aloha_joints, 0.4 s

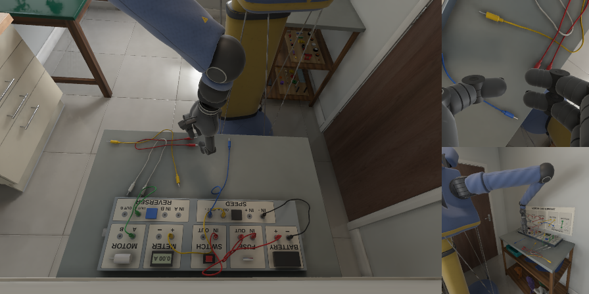R joints 102 57 -129 120 -71 -10 -47, 557 -424 155, -8 -15 -98, -95 -29 12, 20, tips 0 -22 159, 15 20 160, -15 21 160. Torso joints 871. Base. Camera 961 -482 793, -49 17 -86, 21 97 8
[1.773, 0.988, -2.258, 2.103, -1.243, -0.168, -0.812, 0.13, 0.000, -0.022, 0.159, 0.015, 0.020, 0.160, -0.015, 0.021, 0.160, 0.871, 0.000, 0.000, 0.000]

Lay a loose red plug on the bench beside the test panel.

[1.770, 0.951, -2.288, 2.134, -1.270, -0.190, -1.236, 0.14, 0.000, -0.022, 0.159, 0.015, 0.020, 0.160, -0.015, 0.021, 0.160, 0.872, 0.000, 0.000, 0.000]
